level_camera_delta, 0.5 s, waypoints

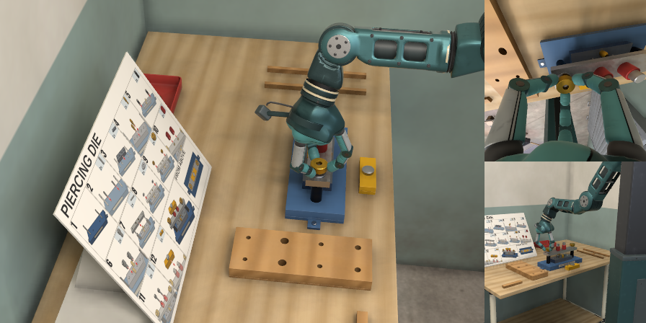R 143 935 1072, 13 98 12, 69 -18 70, 27, tips 0 -21 151, 19 11 151, -19 11 151. Base. Camera 1849, 0 66 76, 100 0 0

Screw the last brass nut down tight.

R501497498500463501509t500494500i504503500m495503500 B500500500
